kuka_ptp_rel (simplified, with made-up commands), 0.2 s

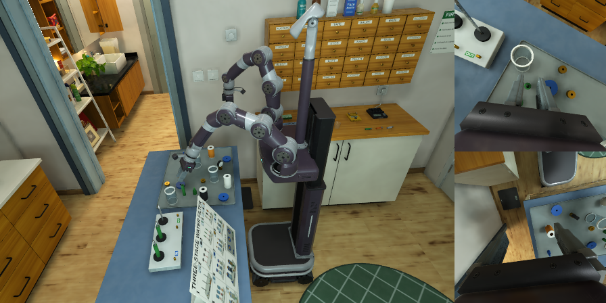R joints 37 1 10 119 0 49 -37, 300 -370 301, 0 0 -100, 0 100 0, 94. L joints -20 45 16 83 -63 22 -85, 601 69 140, 50 17 -85, 31 -95 0, 28. Torso joints 804. Base. Camera 308 1186 1111, 2 -81 -59, -100 3 -6

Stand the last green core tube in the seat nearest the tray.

R: PTP_REL {A1 0.04, A2 -0.02, A3 0.01, A4 0.02, A5 0.01, A6 -0.02, A7 -0.05}
L: PTP_REL {A1 -0.25, A2 0.88, A3 2.15, A4 -1.72, A5 -3.90, A6 -0.55, A7 4.04}
